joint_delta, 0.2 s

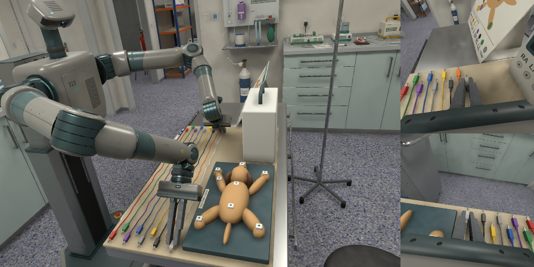R joints 93 30 -126 95 72 -97 -21, 611 -377 28, 0 -71 -71, -100 0 0, 11. L joints 93 26 -125 94 74 -98 -19, 609 345 28, 0 71 -70, 100 0 0, 11. Torso joints 686. Base. Camera 899 -871 641, -29 85 -44, 96 27 -10

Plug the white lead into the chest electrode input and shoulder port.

R521512511520513495506490 L518506503524504495497489 B500500500
